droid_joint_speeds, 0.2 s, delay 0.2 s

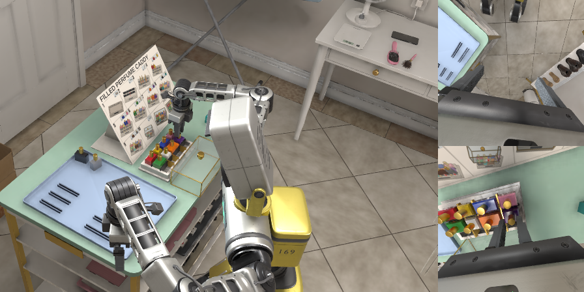R joints 86 112 -93 100 -90 83 15, 231 -588 852, 0 0 -100, -47 -88 0, 23. L joints 135 36 -104 100 -53 98 -118, 380 136 1107, 0 0 -100, 0 100 0, 110. Torso joints 338. Base. Camera 297 901 2207, -11 -72 -69, -99 4 12

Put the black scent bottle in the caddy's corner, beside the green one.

[0.20, -0.26, -0.01, 0.52, -0.09, 0.09, 0.76, 0.79, 0.00, 0.01, 0.00, 0.01, 0.00, -0.01, 0.00, 0.00, 0.002, 0.000, 0.000, 0.00]
